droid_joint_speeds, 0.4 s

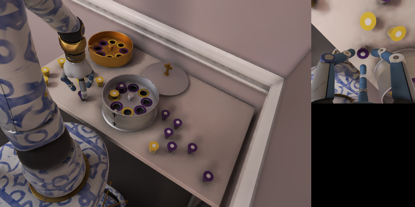R joints -65 8 -36 135 7 39 89, 322 161 59, 0 0 -100, 44 -90 0, 44, tips 0 -30 147, 26 15 146, -26 15 146. Torso joints 449. Base. Camera -44 -277 664, 60 23 -77, 51 -85 14

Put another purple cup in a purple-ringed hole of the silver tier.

[0.04, 0.07, 0.02, 0.01, 0.08, -0.07, -0.07, 0.69, 0.000, 0.000, 0.000, 0.000, 0.000, 0.000, 0.000, 0.000, 0.000, 0.000, 0.000, 0.000, 0.000]
